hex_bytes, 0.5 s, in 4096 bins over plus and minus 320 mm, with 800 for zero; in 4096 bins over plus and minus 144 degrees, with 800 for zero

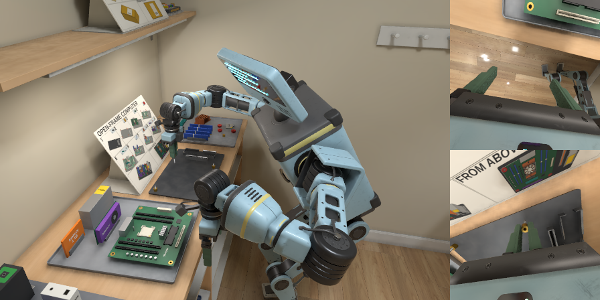R -221 727 1231, 0 100 0, 35 0 94, 13. L -22 680 642, 1 100 0, 21 0 98, 110. Base. Camera 786, 1 50 87, 100 -2 0

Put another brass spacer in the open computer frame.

7FB8008527FC806800FED800800800800800800000800800800
